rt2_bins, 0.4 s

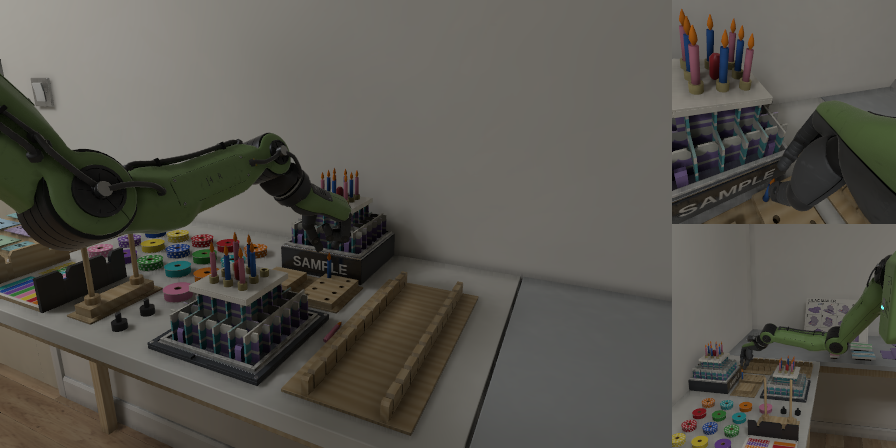R 638 -400 81, 29 13 -95, 60 -80 8, 6, tips 15 31 124, 15 62 125, 6 43 74, -10 40 66. Base. Camera -100 -729 367, 88 37 -29, 39 -92 0

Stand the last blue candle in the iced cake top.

0 132 128 116 128 128 131 240 128 128 128 128 128 128 128 128 128 128 128 128 128 128 128
